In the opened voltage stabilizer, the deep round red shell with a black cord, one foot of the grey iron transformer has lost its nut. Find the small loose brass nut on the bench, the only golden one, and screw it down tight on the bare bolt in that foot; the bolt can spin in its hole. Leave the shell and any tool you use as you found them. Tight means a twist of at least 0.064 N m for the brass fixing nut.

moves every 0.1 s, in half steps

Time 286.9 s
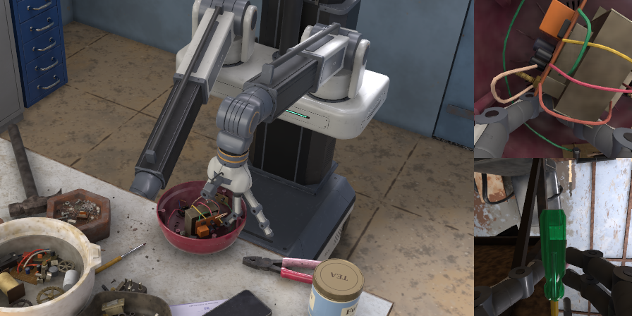C537 R504771518579498439561500579014t500485644i512517647m488515646e463765578 L508737517494600499417496556046t500511641i512499644m488398630e521683540

R502492502 L500500502t500491498i500498503
L500496502t500487498i500493504
L502494502i500488504
R500494502498500500500 L502492504t500490497i500489502
R500494502 L504488504t500493497i500492500
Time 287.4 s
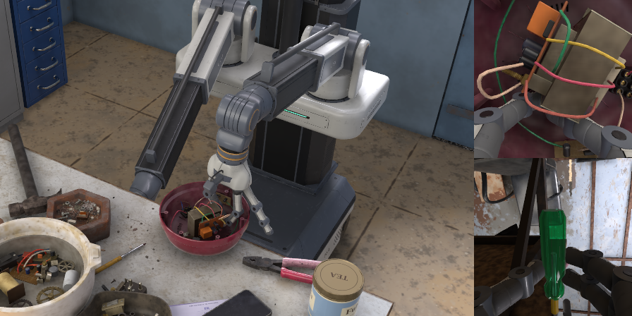C537 R504771518579498439561501579014t500485644i512517647m488515647e463765579 L507736517494600499417496556040t500501641i512489647m488398630e521682540

L504484502i500496499
L504476502i500502498
L504474502i500506498
L502480504i500506499
Li500505500
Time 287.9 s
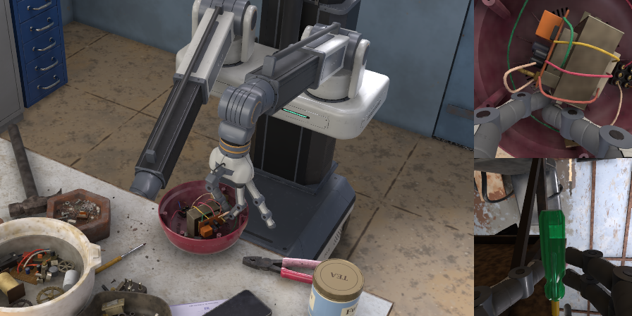C537 R504771518579498439561501579014t500485644i512517647m488515646e463765579 L508732518494600499417495556037t500499640i512491646m488398630e521678540

hold
hold
hold
hold
hold
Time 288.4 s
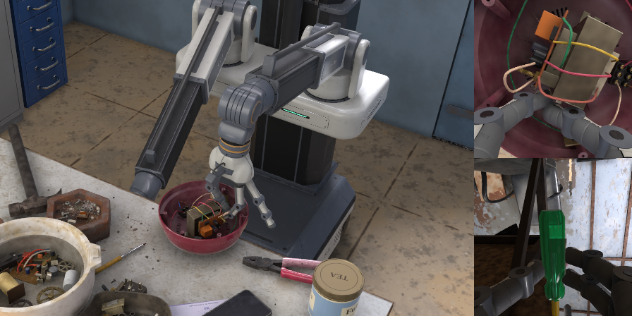C537 R504771518579498439561501579014t500485644i512517647m488515646e463765579 L508732518494600500417495556037t500499640i512492646m488398630e521678540

hold
R500496502500508500500 L502494504498500500500
R502496502500518500500 L504490508496500502500
R504494504500524500500 L506482510496500506500
R504494504498524500500 L508478510494500508500
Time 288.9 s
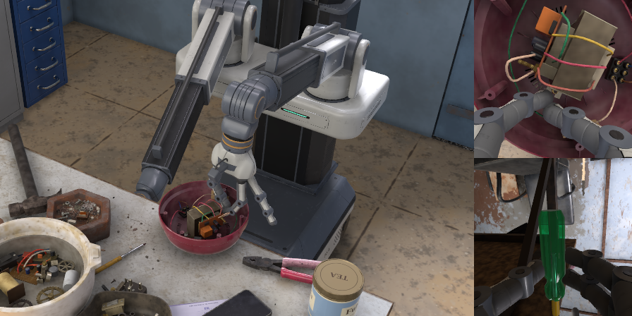C537 R504771518571498430570501571014t500485644i512517647m488515646e467765583 L509730519492600498418495556037t500499640i512492646m488398630e523677542

R502498504500516500500 L508472510492500510500
R500504502500508500500 L506466510492500512500
R500510502 L508460510492500512500
R500516502 L508460510492500512500
R500524502 L510464508492500510500
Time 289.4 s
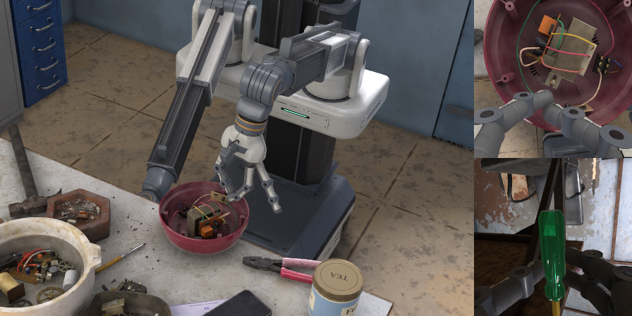C537 R504774518567498426574500567014t500485644i512517647m488515646e470767586 L511722521482598491418490557037t500499640i512492646m488398630e530672548

R500522502 L508466506492500508500
R500514502 L504478504
L500490504498500502500
hold
hold
hold
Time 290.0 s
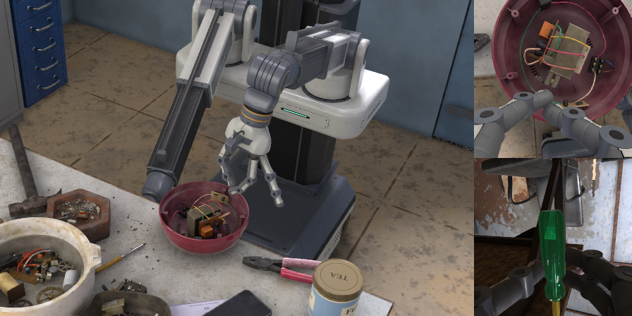C537 R504777518567498426574501567014t500485644i512517647m488515646e470770586 L511718521479597488419489557037t500499640i512492646m488398630e532669550

R503498522 L502496504498492500500t500523505i500487500m500509504
R504500546 L502496506498484498500m500513507
R503502578 L500498508496474498500t500519504
R500502596 L500498508494468496500m500510506
R490500604 L502498510492462496500m500512508
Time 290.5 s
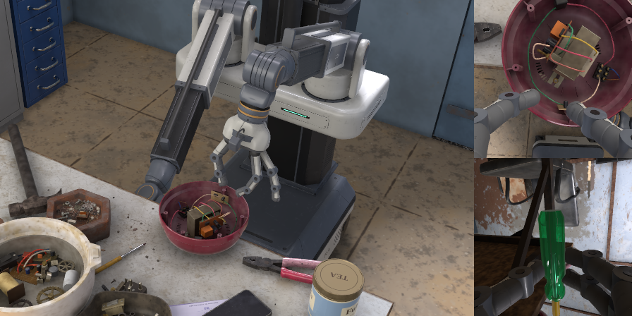C537 R504778534567498426574500567014t500485644i512517647m488515646e470770599 L512719522484597482409492541059t500522645i512479646m488413638e531669554

R480498603 L502498510492462496500m500511507
R464496599 L500500510492462496500m500511507
R454496596 L500498510492462496500m500511504
R445494594 L500498510492462496500m500511503
R445494592502500500500 L500498510492462496500m500510501
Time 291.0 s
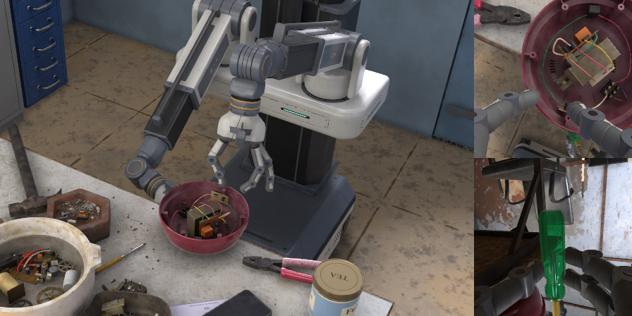C537 R494778558567498426574501567014t500485644i512517647m488515646e464768622 L512719524495596471400497509050t500522645i512479646m488431647e526670562

R445494594 L502500510492462496500m500513500
R445496594 L502500510492462496500m500512500
R443496594 L502498510492462496500m500512500
R443496592500500502500 L500498510494464496500m500512500
R443494592 L500498510494464496500m500512500
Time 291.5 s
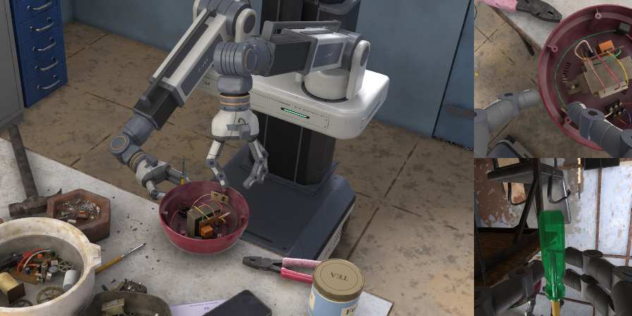C537 R480777582566499425575500566014t500485644i512517647m488515646e454766643 L513719526508594466403500477041t500522645i512479646m488449647e520672567

R443494592 L500500508492462496500m500512500
R443494592502500500500 L500500508492462496500m500512500
R445496590 L500500508492464496500m500512500
R455496576 L502498508494470496500m500512500
R468498555 L500498506496478498500m500512500
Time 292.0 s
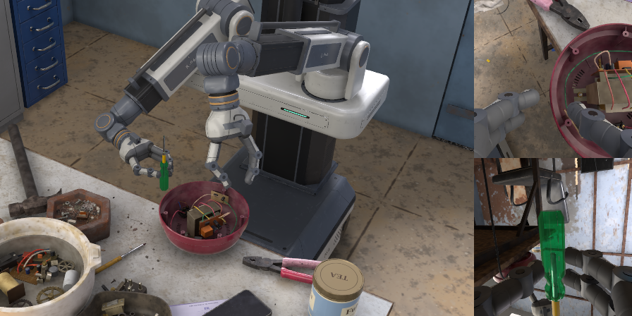C537 R467777603566500425575500566014t500485644i512517647m488515646e445764662 L513720527522591464414500449032t500522645i512479646m488467647e513673569

R483498529 L502498504498488500500m500512500
R492498510 L502498502t500499500i500501500m500501500
Lt500493498i500505499m500502499
Lt500500501i500500501m500502500
Lt500497499i500503499m500506499
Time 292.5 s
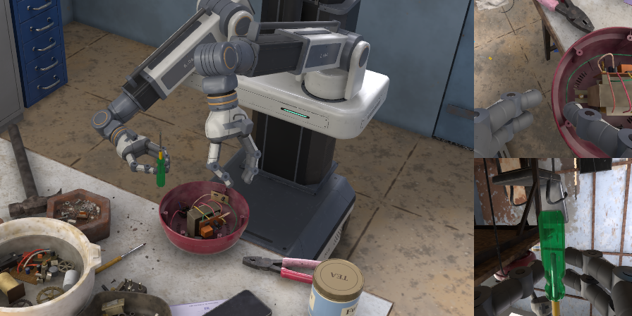C537 R465777605566500425575500566014t500485644i512517647m488515646e442764664 L513720527523591464416500446025t500519645i512481647m488474646e512674569

Lt500503501i500498500m500506500
Li500498500
R502498500 L502500500t500503501
hold
Lt500501500
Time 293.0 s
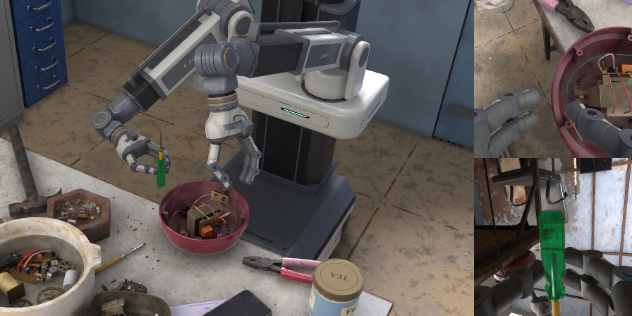C537 R465777605566500425575500566014t500485644i512517647m488515646e443764664 L513720527523591464416500446026t500522646i512479646m488479646e512674569

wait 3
R502494500
R502490500
R500486502e502490500 Le498500500
R500482502e500484502 Le500500500
R500478502
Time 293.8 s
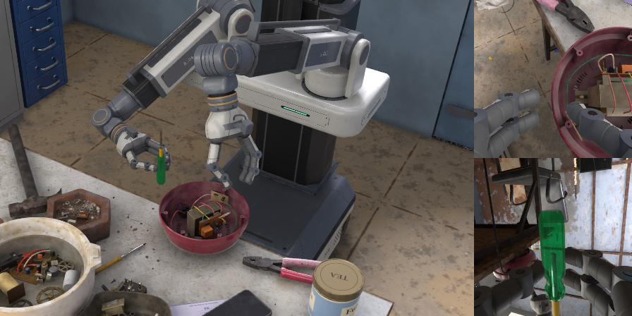C537 R465774605566500425575500566014t500485644i512517647m488515646e443762664 L513720527523591465416500446026t500522645i512479646m488479646e512674569

R502474500e502478500 Le500498500
R500470500e500474500 L502500502e500498500
R500464500e500468500 Le500496502
R500466502e500470500 Le500498500
R502462502e502466502 Le498496500
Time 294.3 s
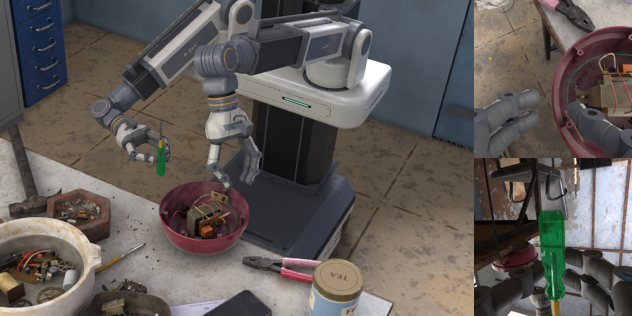C537 R465767605566500425575500566014t500485644i512517647m488515646e443755664 L514720527523591464416500446026t500522645i512479646m488479646e513673569

R502458502e502460502 Le498494500
R500454500e500458500 Le500494500
R500456500e500458500 L500498502500500500500e500494500
R500452500e502456500 Le500496502
R502450502e502454502 Le500494500
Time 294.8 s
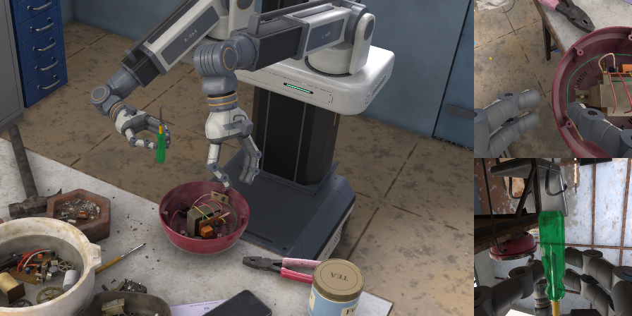C537 R465756605566500425575500566014t500485644i512517647m488515646e443744664 L513720527523591464416500446026t500522645i512479646m488479646e513671569

R502448502e502452502 Le500494500
R500448502e502452502 Le500492500
R500448500e500452500 Le500494500
R500448500e500452500 L502498502e502492500
R502448500e502452500 Le502492500
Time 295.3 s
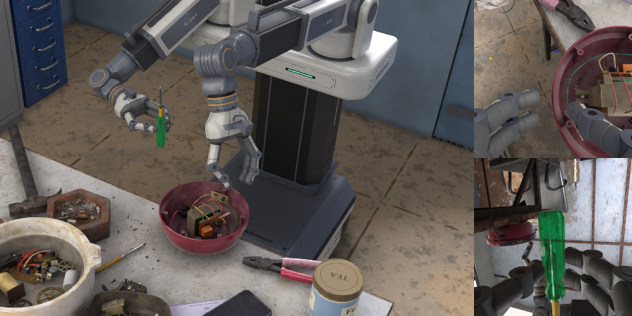C537 R465743605566500425575500566014t500485644i512517647m488515646e443732664 L513720527523591465416500446026t500522645i512479646m488479646e513669570

R502448502e502452502 Le500492500
R502450502e502454502 Le500492500
R500452502e500454500 Le500492500
R500454500e500456500 Le500492500
R500456500e500460502 Le502494502
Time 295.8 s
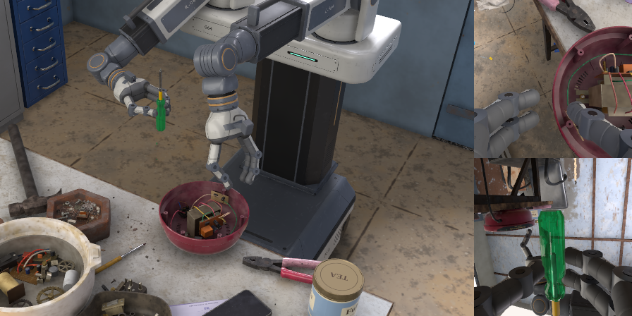C537 R465731605566500425575500566014t500485644i512517647m488515646e443720664 L513720527523591465416500446026t500522645i512479646m488479646e513667570

R502458500e500462502 Le500494500
R502460502e502464502 L502496502e500494500
R500462502e502464502 Le500492500
R500464502
R500470502e500472500 Le500494500
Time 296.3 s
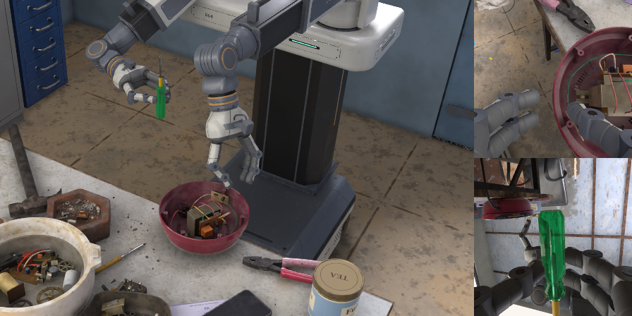C537 R465723605566500425575500566014t500485644i512517647m488515646e443711664 L514720527523591464416500446026t500522645i512479646m488479646e513665570

R502474500
R502474500e502478500 Le500492500
R502482502
R500484502 L500494502
R500490502e500494502 Le500498500
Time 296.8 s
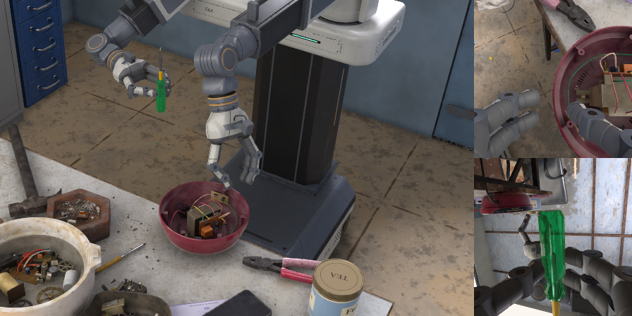C537 R465719605566500425575500566014t500485644i512517647m488515646e443706664 L513720527523591464416500446026t500522645i512479646m488479646e513665570

hold
hold
hold
hold
L502502498
L504508496
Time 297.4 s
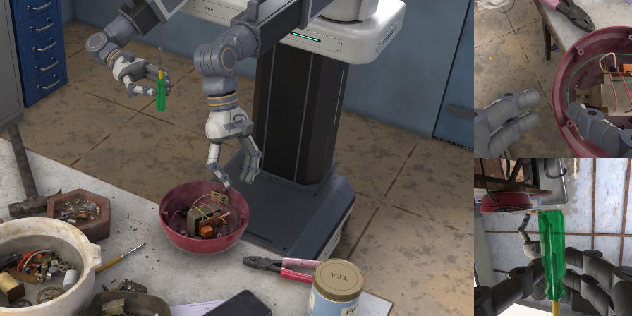C537 R465718605566500425575500566014t500485644i512517647m488515646e443706664 L513720527523591464416500446026t500522645i512479646m488479646e513665570

L506518492500498500500
L508522490
L510526488
L510526490
L506522492
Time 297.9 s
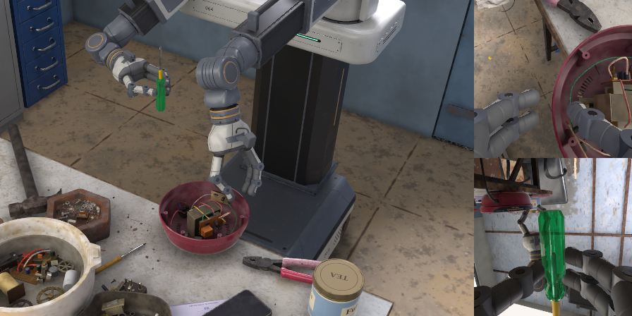C537 R465718605566500425575500566014t500485644i512517647m488515646e443706664 L515727524523591465416500445026t500522645i512479646m488479646e514670567

L504514494
L502506498
L502500500
hold
hold
Lt500495500i500505500m500504500
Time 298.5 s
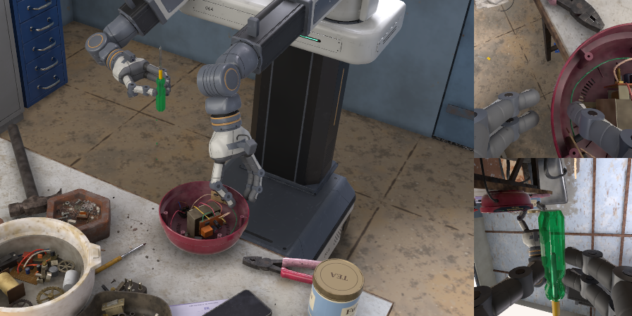C537 R465718605566500425575500566014t500485644i512517647m488515646e443706664 L516729523523591465416500445026t500522645i512479646m488479646e514672566

hold
Lt500495500i500505500m500504500
Lt500495500i500505500m500504500
Lt500495500i500505500m500504500
Lt500495500i500505500m500504500
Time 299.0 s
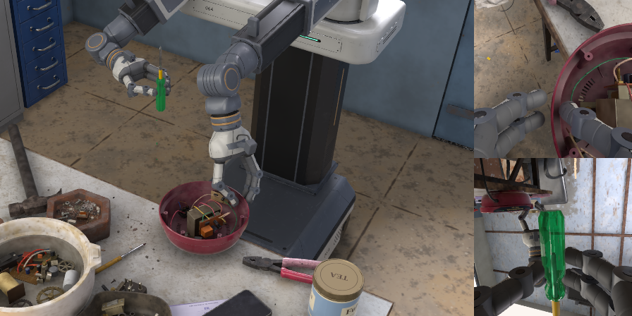C537 R465718605566500425575500566014t500485644i512517647m488515646e443706664 L515729523523591465416500445011t500514646i512487647m488485646e514672566

Lt500495500i500505500m500504500
Lt500500499i500505500m500504500
Lt500501499i500505500m500504500
Li500505500m500504500
Li500504500m500504500
Li500501499m500504500
Li500500499m500505500
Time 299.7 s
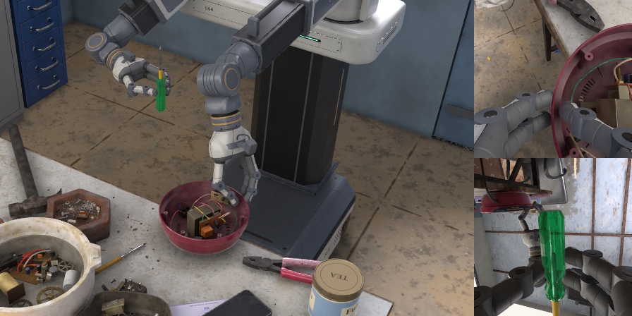C537 R465718605566500425575500566014t500485644i512517647m488515646e443706664 L516729523523591465416500445005t500515645i512493647m488493647e514672566

Lt500493497i500507497m500504498
Lt500485494i500513495m500510495
Lt500480490i500518492m500514492
hold
Lt500484493i500515493m500512494
Lt500488495i500512495m500509496
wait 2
R502492498489498516500 L500498498m500510495
R504486492475494537500i500483493m500483492 L502496496500502500500
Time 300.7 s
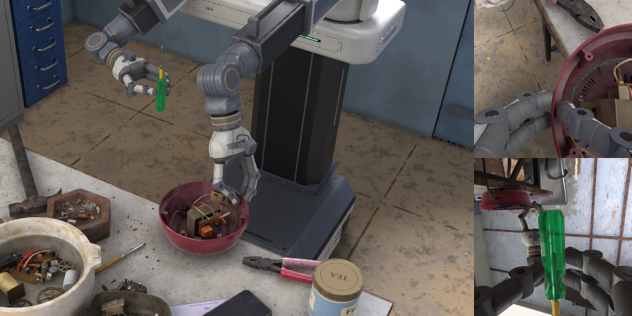C537 R466717605567501426574508567014t500485644i512517647m488515646e443705664 L515729523523591465416500445000t500512645i512495647m488494646e514672566

R506480488460486562500 L502496494500506500500
R507478484451480578500 L504496490500508500500
R507476484443476586500 L503496486500510500500
R507478484441474586500 L505496482500514500500
R505480484439472584500 L505496480500516500500
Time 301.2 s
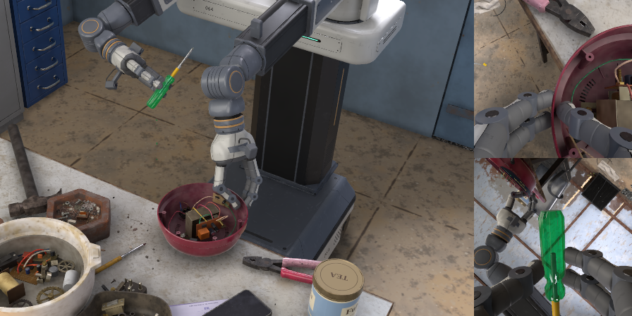C537 R467713601573519435532576557014t500485644i512517647m488515646e441694657 L516729519520591463412500453000t500512645i512495647m488494646e516672564

R505482484439468582500 L505496476500518500500
R505484484439464580500 L503496474500520500500
R503484484439462580500 L503496472500520500500
R503486484439458578500 L503496470498522500500
R503490484439456578500 L503496468498522500500
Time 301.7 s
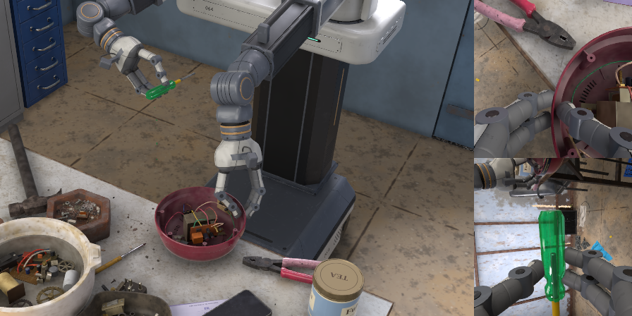C537 R468710596573539444458590508014t500485644i512517647m488515646e441682649 L517729512513591460405500469000t500512645i512495647m488494646e520672560

R501492484441452576500 L503496468500524502500
R501492484441448574500 L503496466500524500500
R499494484443444572500 L501496466500524500500
R499498484445442572500 L499496466500524500500
R497500484447438570500 L499496466500524502500t500487494i500513494m500511495
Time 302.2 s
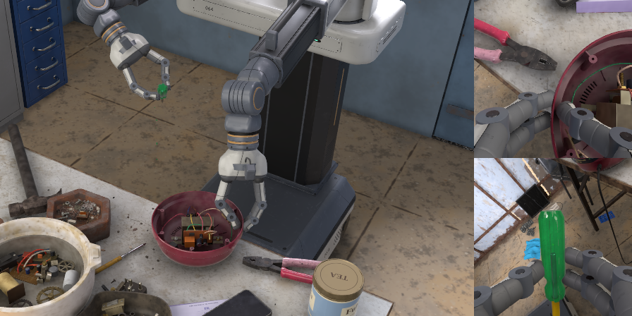C537 R468710592566559453426538444014t500485644i512517647m488515646e444672641 L517729503505591458401500490000t500512645i512495647m488493646e524672553

R497500486448434568500 L501496466498524500500t500485493i500514493m500513494
R497504486450430566500 L499496468498522500500t500483491i500515492m500515492
R495506486452428566500 L499496470500520500500t500482491i500516492
R495508484456426564500 L497496472500520500500m500516492
R495510484458422562500 L497496472500520500500
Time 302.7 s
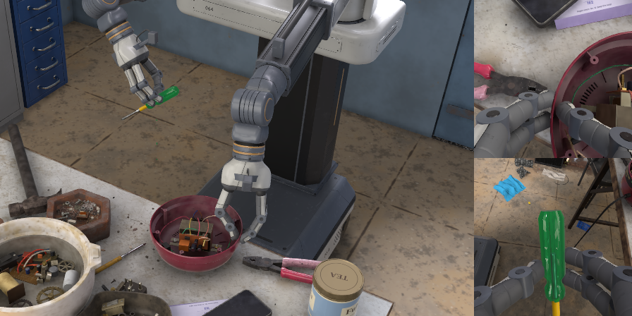C537 R466712588553576463472474408014t500485644i512517647m488515646e448665633 L516729495497591458400500509000t500512644i512496647m488493646e527672545

R495514486462418559500 L497496476498516500500
R495518486464416557500 L497496478498514500500
R493520486468414555500 L497496484500512500500
R491522482472410553500 L499496486500510500500
R487522472476408553500 L500496492500506500500
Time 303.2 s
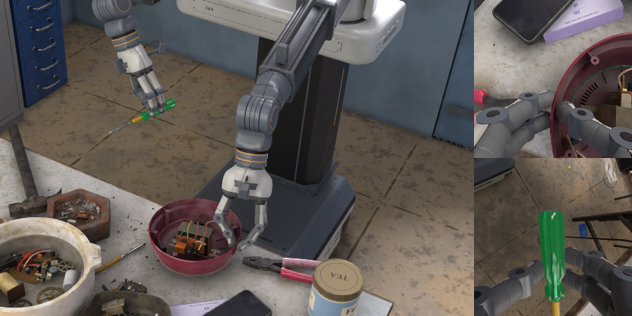C537 R464718584536589473556456429014t500485644i512517647m488515646e454664624 L515729490492591459402500520000t500512644i512496647m488493646e529672540

R483522463480406551500 L500496496500504500500
R480520453482404549500 L500496498
R478518445486404547500
R478514435488404544500
R477510427492402544500
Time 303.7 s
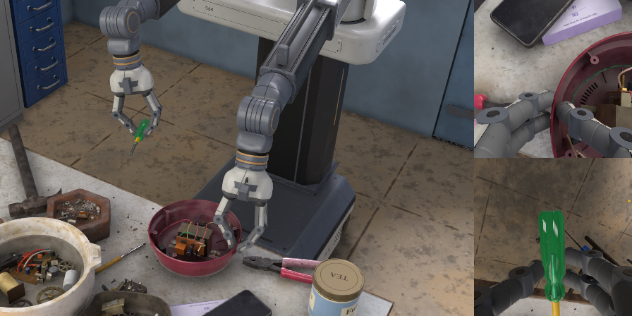C537 R458724570515597482599485503014t500485644i512517647m488515646e459664607 L515729489491591459402500521000t500512644i512496647m488493646e529672538

R479508419494400544500
R481504413498402542500 Lt500488494i500511494m500512494
R484502403499406540500 Lt500488495m500511494
R486500394499412538500
R490506396497432532500
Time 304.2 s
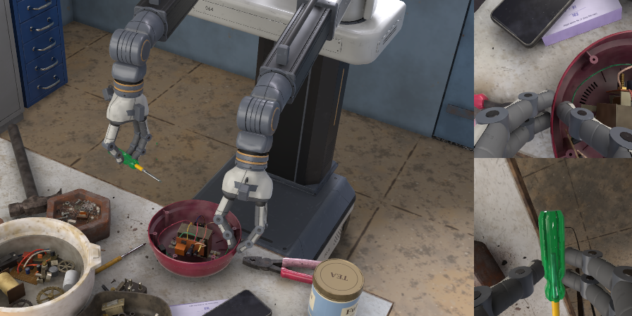C537 R453725546493599485565516574014t500485644i512517647m488515646e464665582 L515729490491591459402500521000t500512645i512496647m488493646e529672539

R495516408495454522500t500521489m500484493
R500532440494478512500
R501540474498492504500
R502530498
R500510502
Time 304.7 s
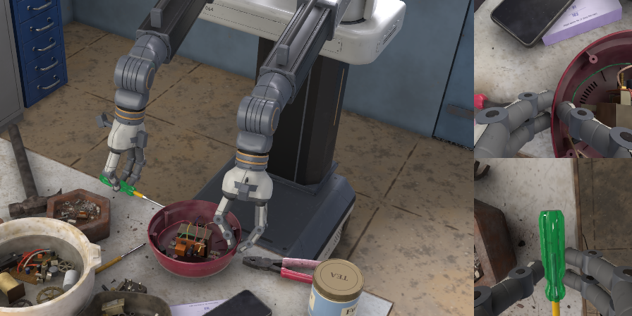C537 R453733535488598482552522582014t500485644i512517647m488515646e467672571 L515729490491591459402500521000t500512645i512496647m488493646e529672539

hold
R500496502
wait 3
R500496504 L498496504
hold
hold
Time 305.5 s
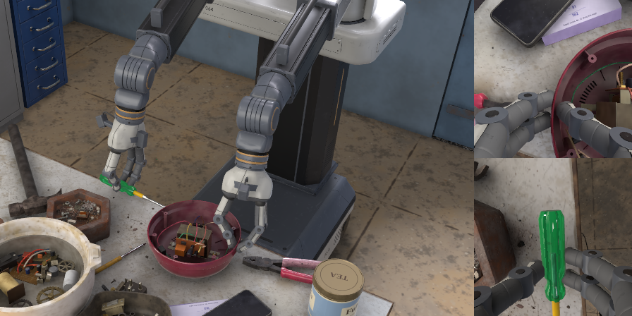C537 R453733535488598482553522582014t500485644i512517647m488515646e467672571 L515729490491591459402500521000t500512645i512495647m488494646e529672539

hold
hold
R500500502 L500496502500498500500
R500504502
R502510502 L502496504500494500500
R502512502 L504496504500492500500
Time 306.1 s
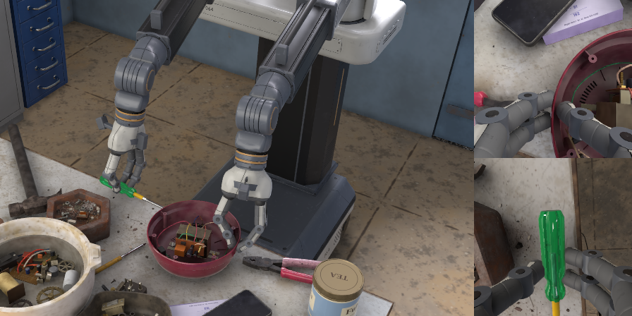C537 R453735535488598482553522582014t500485644i512517647m488515646e467673571 L515729490492591459402500519000t500512645i512495646m488494646e528672539

R502514502 L504496504500492500500
R502514500 L504496504498492500500
R502512500 L502496504498492500500
R502506500
R500502502
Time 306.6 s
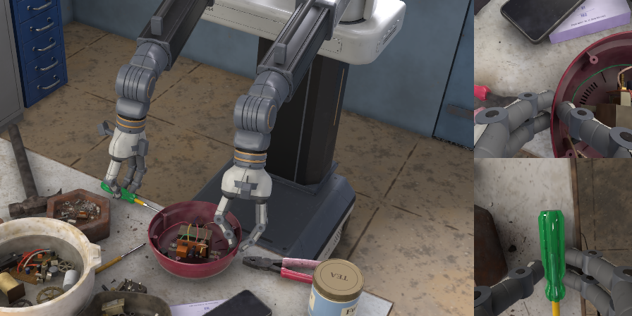C537 R453738535488598482553522582014t500485644i512517647m488515646e467676571 L515729490495591458401500513000t500512645i512496646m488493646e528672540

hold
R500498502 L500498502
hold
hold
hold
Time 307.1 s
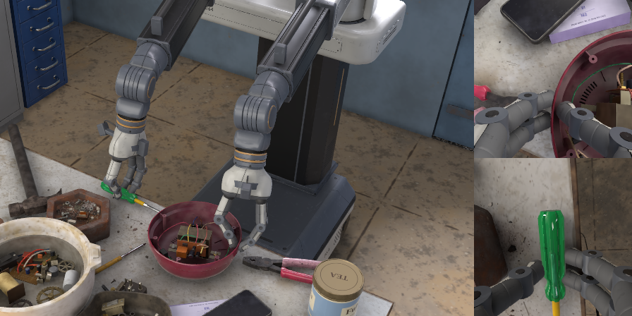C537 R453738535488598482553522582014t500485644i512517647m488515646e467677571 L515729490495591458401500513000t500512645i512495646m488493646e528672540

Rt500516493i500488496m500488496 Lt500491496i500508496m500509496
Rt500506498i500496499m500496499 Lt500497499i500503499m500503499
Rt500499500i500501500m500501500 Lt500501500i500499500m500499500
Rt500498500i500502500m500502500 Lt500502500i500498500m500498500
Rt500497500i500503500m500503500 Lt500503500i500497500m500497500
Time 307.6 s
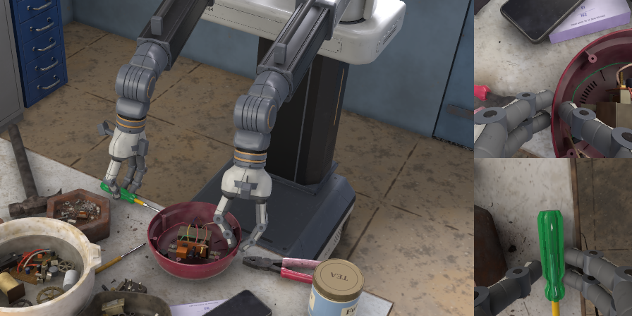C537 R453738535488598482553522582018t500482645i512518646m488517646e467676571 L515729490495591458401500513005t500514645i512493647m488492646e528672540

Rt500497500i500505500m500504500 Lt500504500i500496500m500496500
Rm500504500 Lt500511500i500486500m500489500
Ri500505501m500505500 Lt500509501
Ri500505501 Lt500504501m500492501
Ri500505501m500504500 L500496502
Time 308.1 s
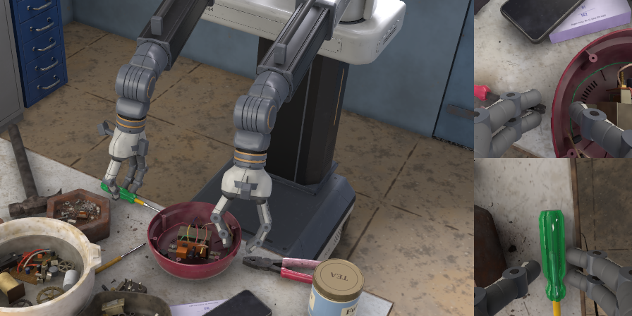C537 R453738535488598482553522582024t500480645i512520646m488521646e467676571 L515729490495591458401500513026t500523646i512480647m488481647e528672540

Ri500505501 Lm500498500
Ri500505501
R500500502i500505501 Lm500499500
Rm500501501
hold
Rm500500501
R500496502i500505502 L500492504
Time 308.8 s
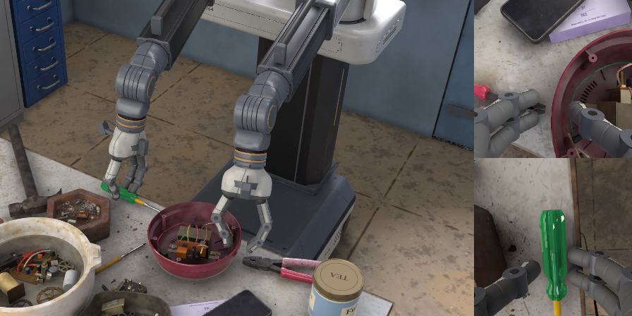C537 R453738535488598482553522582026t500480645i512522646m488522646e467676571 L515729490495591458401500513026t500522646i512479647m488479647e528672540

R502486504 L502482508
R504470508498500500500 L503466516
R505452514i500501500 L505452524
R505438524494500504500t500498500i500498499 L505438534
R505424534486500509500i500497499 L510426544
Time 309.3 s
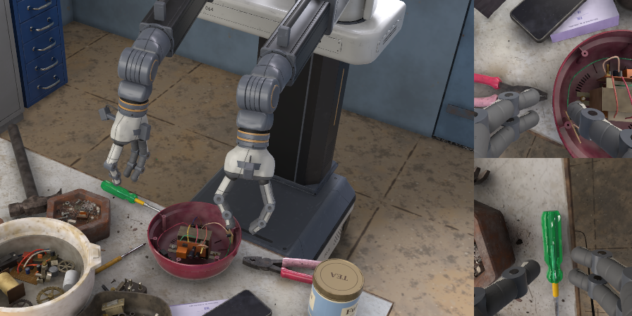C537 R454728538487597479552525582028t500479645i512525647m488522647e468670574 L516719496495590458401500513026t500522646i512479647m488479647e529665544

R506414544480500511500t500497501 L512414552
R504410548480500511500 L516412557
R504420544482500509500m500501500 L514420554
R503434534486500509500i500499500 L512436542
R503458524490500504500 L507458526
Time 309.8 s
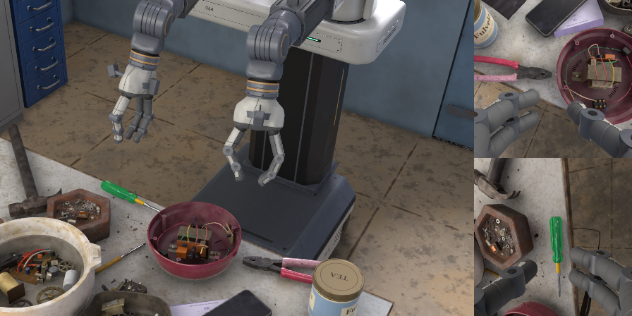C537 R455709548479591465550541577030t500476646i512523647m488523647e474656593 L520700508495590458401500513026t500522646i512479647m488479647e532649556

L502480512
R500494504
hold
hold
hold
